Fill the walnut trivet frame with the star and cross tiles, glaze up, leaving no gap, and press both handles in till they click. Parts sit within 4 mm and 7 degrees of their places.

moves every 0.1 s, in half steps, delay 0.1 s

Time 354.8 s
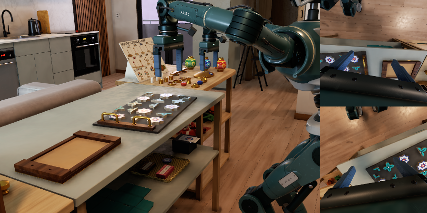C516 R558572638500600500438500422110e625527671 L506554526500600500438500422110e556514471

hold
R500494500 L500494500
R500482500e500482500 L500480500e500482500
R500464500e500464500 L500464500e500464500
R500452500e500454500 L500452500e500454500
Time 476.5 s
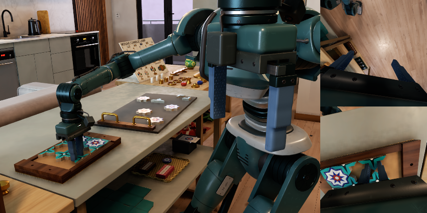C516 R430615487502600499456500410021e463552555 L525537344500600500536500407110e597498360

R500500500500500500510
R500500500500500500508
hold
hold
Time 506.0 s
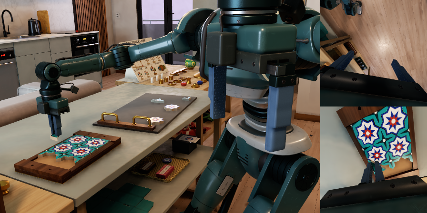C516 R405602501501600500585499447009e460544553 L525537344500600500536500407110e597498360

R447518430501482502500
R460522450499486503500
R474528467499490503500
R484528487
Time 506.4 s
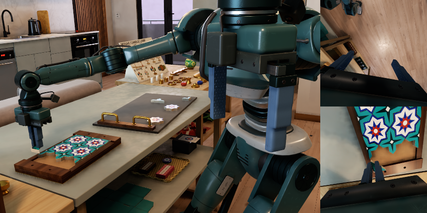C516 R397607489500600500590500456009e458543532 L525537344500600500536500407110e597498360

R494524494
R498514501
hold
hold
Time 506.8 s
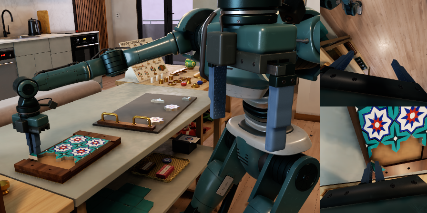C516 R396610489500600500590500456009e459544529 L525537344500600500536500407110e597498360

hold
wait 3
R500502500
R498506501
R498510501501498497500
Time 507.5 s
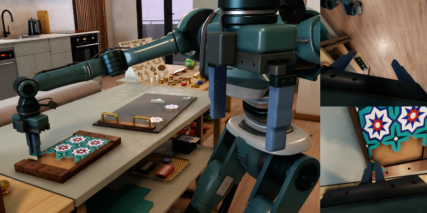C516 R396610489500600500590500456009e459545529 L525537344500600500536500407110e597498359

R500512500
R501510497500500500500
R500510500
R498510501
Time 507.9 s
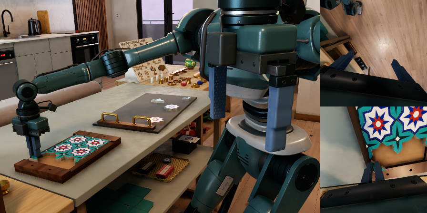C516 R396613489500600500590500457009e459545527 L525537344500600500536500407110e597498359

R497508499
R499506498
R499504498
hold
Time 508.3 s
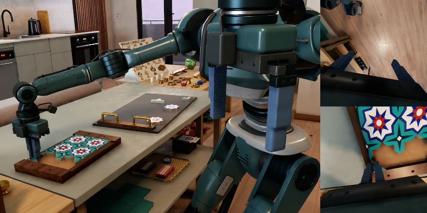C516 R396614489500600500590500457009e460545525 L525537344500600500536500407110e597498359

hold
R500500500500500500508
hold
hold
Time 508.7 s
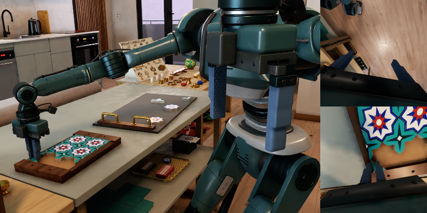C516 R396614489500600500590500457017e460545525 L525537344500600500536500407110e597498360

hold
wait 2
R501486502
R503472505500500500516
R514468524
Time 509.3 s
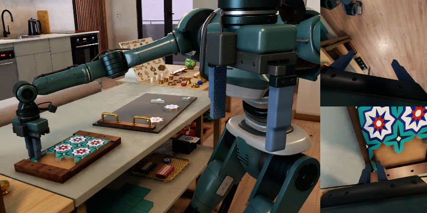C516 R396611489500600500590500457017e459545528 L525537344500600500536500407110e597498359

R529474548
R545480576e510504628
R557482594499498498500e523498640
R566484607e536494642
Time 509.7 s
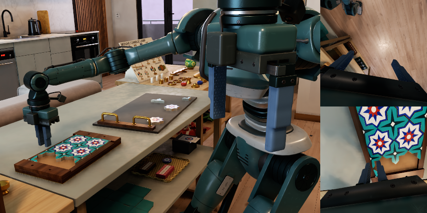C516 R404606504500600500590500457027e461545554 L525537344500600500536500407110e597498359

R569486612499498498500
R570488614
R570490614
R570492614500498500500
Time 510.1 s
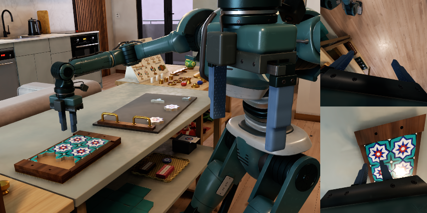C516 R419603528500600500591500458033e473542581 L525537344500600500536500407110e597498360

R571492616
R571492616501498497500
R570494614501498497500
R569496615
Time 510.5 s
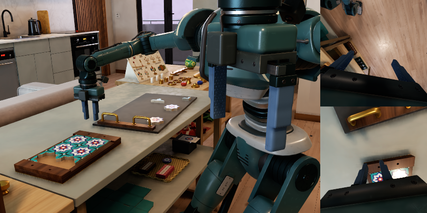C516 R434602553500600500591500459033e491532601 L525537344500600500536500407110e597498360

R569496615499498498500
R570496614
R570496614500498500500
R570498614e587436519
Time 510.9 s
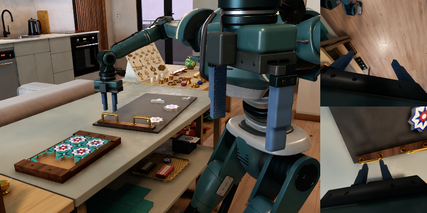C516 R449601579500600500592500461033e511516610 L525537344500600500536500407110e597498360

R570500614502498499500
R569500615
R570500614
R570502614500498500500
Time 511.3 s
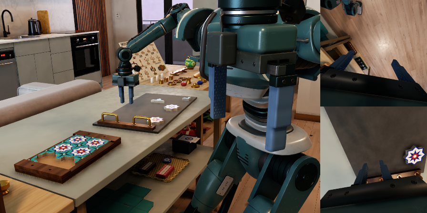C516 R464601603500600500592500461033e527505611 L525537344500600500536500407110e597498359

R570504614
R570506614
R570508614500498500500
R569510612
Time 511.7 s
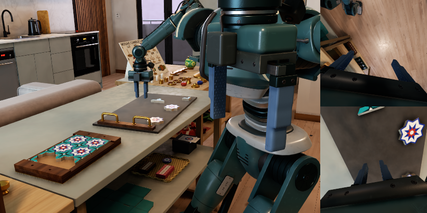C516 R479603628499600500593500463033e537502611 L525537344500600500536500407110e597498359

R567512609502498499500
R559514597
R551516584501498497500
R540520565
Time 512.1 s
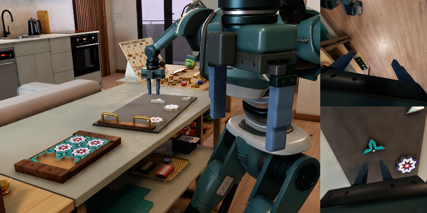C516 R492605650500600500593500463033e540508612 L525537344500600500536500407110e597498359

R529522548500498500500
R516522528
R506522508
R500516500
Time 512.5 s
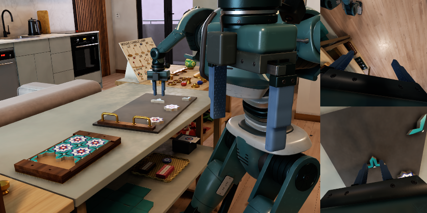C516 R496610657500600499593500464033e539513613 L525537344500600500536500407110e597498359

hold
R500500500
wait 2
R500508500
R498518501
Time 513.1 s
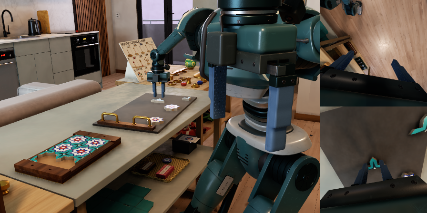C516 R495611657500600500593500464033e539513613 L525537344500600500536500407110e597497359

R498522501
R498522501
R500514500502500499500
hold
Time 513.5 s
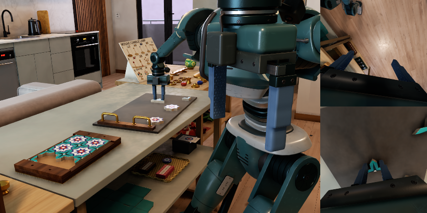C516 R495616657500600500593500464033e537516613 L525537344500600500536500407110e597497359

hold
R500500500500500500482
hold
hold
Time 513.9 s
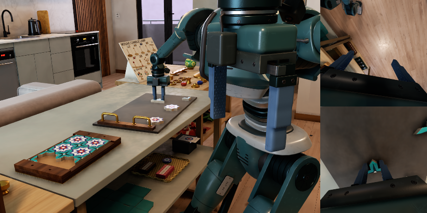C516 R495616657500600500593500464027e537516613 L525537344500600500536500407110e597497359

hold
hold
hold
R500484500
R498468497
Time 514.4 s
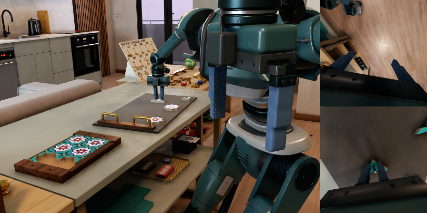C516 R495616657500600500593500464021e537515613 L525537344500600500536500407110e597497359

R493464483
R482468462
R468472437
R457476413498502501500
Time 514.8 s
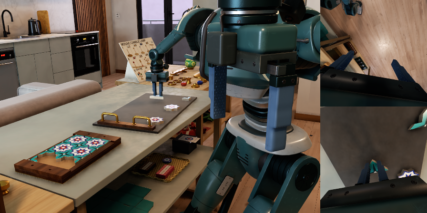C516 R493608651500600501593500464021e540508612 L525537344500600500536500407110e597497359

R449480397
R445482388500502500500
R444484386500502500500
R444486386
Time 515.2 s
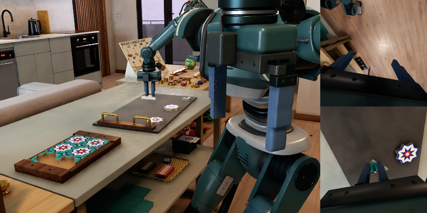C516 R482604628500600501593500463021e537501610 L525537344500600500536500407110e597497359

R444488386
R443490384498502501500e466510503
R444492386e460524505
R444492386500502500500
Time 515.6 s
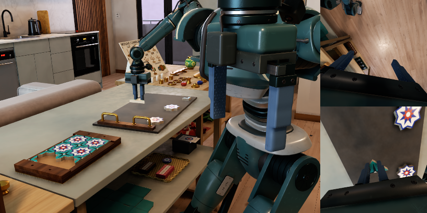C516 R470601603500600501593500462021e529503611 L525537344500600500536500407110e597498360

R444494386500502500500
R443494384
R444494386497504499500
R444496386
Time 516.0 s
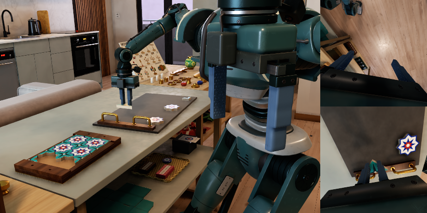C516 R458600578500600501592500461021e515513611 L525537344500600500536500407110e597498360

R444498386500502500500
R443498384
R443498384500502500500
R444500386e408572441
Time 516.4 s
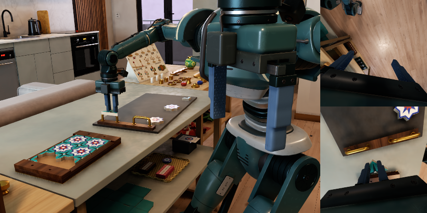C516 R446599553501600500591499460021e495530604 L525537344500600500536500407110e597498360

R444500386e411560430
R445502383499502503500e417554421
R445504383e421548409
R446506385500502500500e428540401
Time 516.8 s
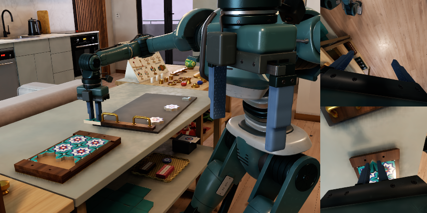C516 R435599528501600500591500458021e477542586 L525537344500600500536500407110e597497360

R446508385e432528394
R444510386
R446512389499502503500
R451516396
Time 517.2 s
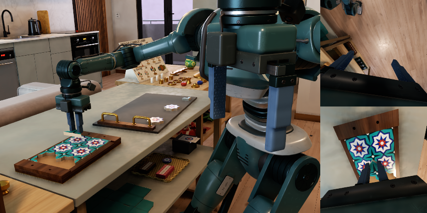C516 R423601503501600501590499457021e464547562 L525537344500600500536500407110e597498360

R457518409
R462520424
R471526445498500501500
R480530465
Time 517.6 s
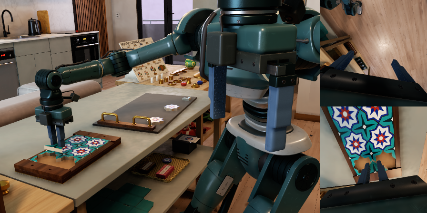C516 R414605484501600501590499456021e460549542 L525537344500600500536500407110e597498360

R489528483
R498524497
R500514500
hold
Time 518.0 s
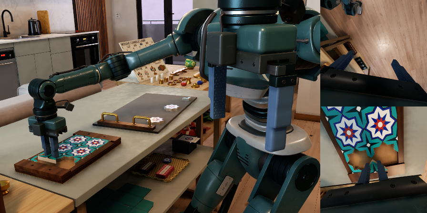C516 R413611481501600500590499456021e461550538 L525537344500600500536500407110e597498360

hold
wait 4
R498502501
R497504502
R498506501
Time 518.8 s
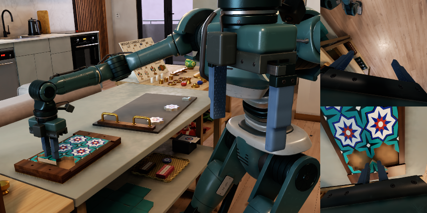C516 R412611481501600500590499456021e461551538 L525537344500600500536500407110e597498359

R500510500
R500510500
R500510500
R499510498
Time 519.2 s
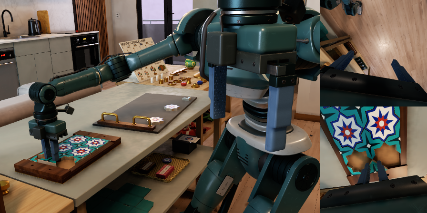C516 R412613481501600500590499456021e461551538 L525537344500600500536500407110e597498359

R499508498
R499506498
R500504500
hold
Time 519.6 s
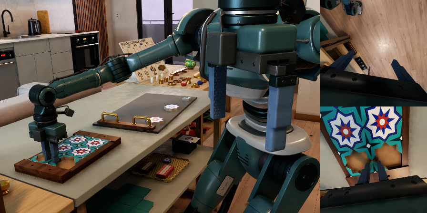C516 R412615481501600500590499456021e461552537 L525537344500600500536500407110e597498360

hold
R500500500501500497510
R500500500501500497508
R500500500500502500500
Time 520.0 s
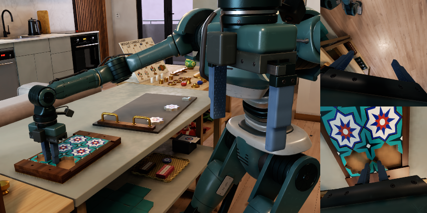C516 R412615481502600500590498456030e461552536 L525537344500600500536500407110e597498360

hold
hold
hold
R500486500
R502470503500498500493
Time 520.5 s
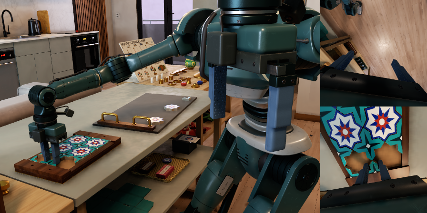C516 R412615481501600500590499456029e461552537 L525537344500600500536500407110e597498360

R512466518
R529472541
R547480567e512496595
R560482587
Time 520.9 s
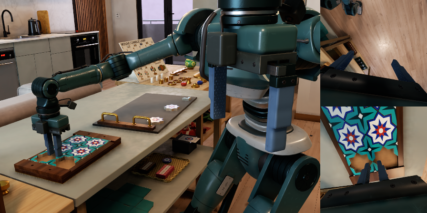C516 R416608487501600500590499457022e462550550 L525537344500600500536500407110e597498359

R570484600
R575486606
R577488610499498498500
R577490610
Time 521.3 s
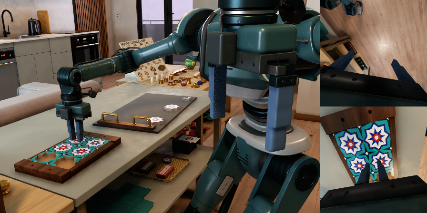C516 R431605509500600500590500457022e472548577 L525537344500600500536500407110e597498360

R577492610
R575492611502498499500
R575492611
R576494608
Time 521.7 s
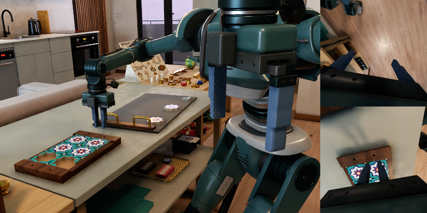C516 R447603533500600500591500458022e489536599 L525537344500600500536500407110e597498360

R576494608
R577494610
R577496610499498498500e605400532
R576496608
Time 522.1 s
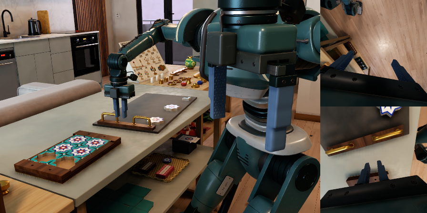C516 R464601557500600500591500458022e512515610 L525537344500600500536500407110e597498360

R574496609
R575496611502498499500
R576498608
R576498608e582444479
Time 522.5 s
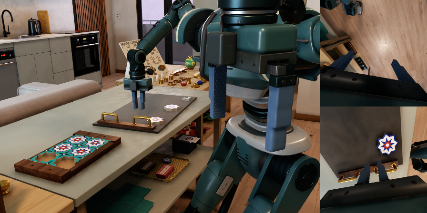C516 R480601580501600500591499460022e532496609 L525537344500600500536500407110e597498360

R577500610e577458478
R575500611500498500500e568470479
R574500609e563484483
R576502608e561498486
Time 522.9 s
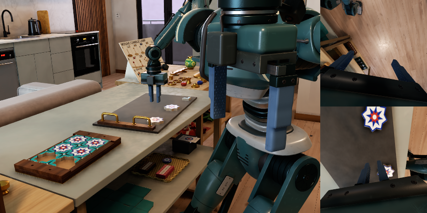C516 R496601604500600500592500460022e548490605 L525537344500600500536500407110e597497359

R576504608e556512490
R577504610
R576506608
R578508607500498500500
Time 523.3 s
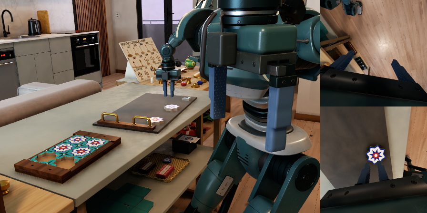C516 R512602628500600500592500460022e560494603 L525537344500600500536500407110e597498360

R575510606
R572512601502498499500
R564514590
R553516577502498499500
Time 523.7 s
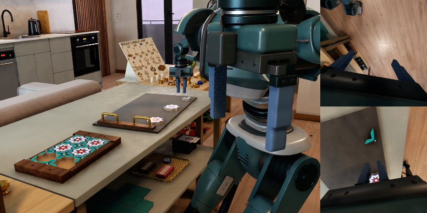C516 R528604651500600499592500461022e566505604 L525537344500600500536500407110e597498360

R541520559
R529524543
R515524523
R503520508
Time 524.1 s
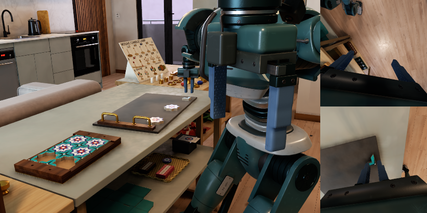C516 R536609662500600500592500462022e565514606 L525537344500600500536500407110e597498360

R498512501
hold
hold
hold
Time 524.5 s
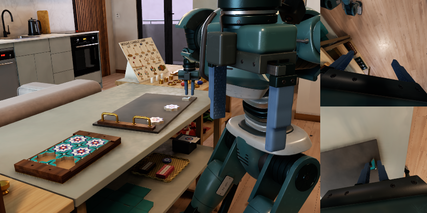C516 R536611663500600500592500462022e565515607 L525537344500600500536500407110e597498360

hold
R497508499
R496516498
R496522498
R500522500
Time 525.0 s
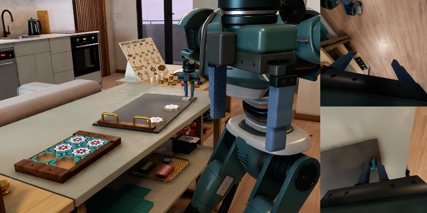C516 R535614662500600500592500462022e564517607 L525537344500600500536500407110e597498360

R500514500
hold
hold
R500498500500500500485
hold
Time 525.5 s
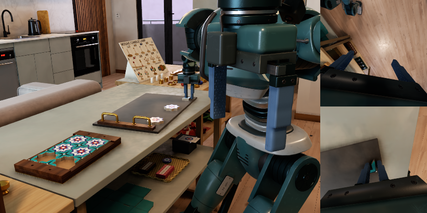C516 R535615662500600500592500462022e564518607 L525537344500600500536500407110e597498360

R500500500
hold
hold
hold
R500484500
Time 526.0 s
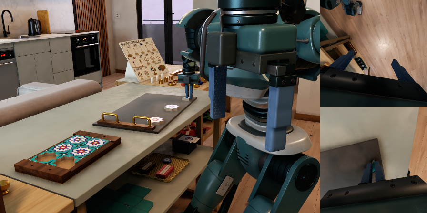C516 R535615662500600500592500462009e564518607 L525537344500600500536500407110e597498360

R498470497
R488466482
R475470462e502452492
R458474437
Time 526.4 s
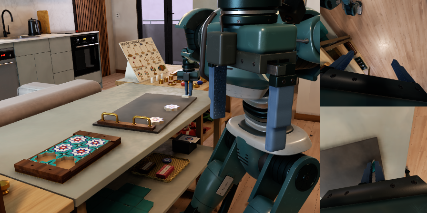C516 R533610660500600500592500462009e565511606 L525537344500600500536500407110e597498360

R444476412500502500500
R435478397
R431482392
R428486391
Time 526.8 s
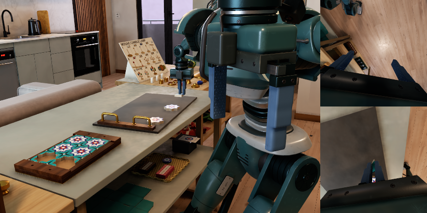C516 R521605640500600501592500461009e562497603 L525537344500600500536500407110e597498360

R427488390
R428490387498502501500
R430490386
R431492388
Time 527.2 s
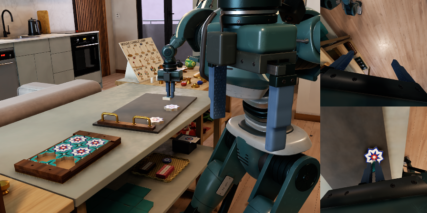C516 R506602616500600501592500460009e551489603 L525537344500600500536500407110e597498360

R431492388
R431494388498502501500
R431494388
R431494388e434546524
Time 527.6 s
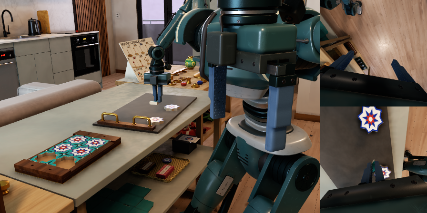C516 R492600591500600500592500460009e538490606 L525537344500600500536500407110e597498360

R432496386500502500500e429564527
R432496386
R434498385498502501500
R434498385498502501500
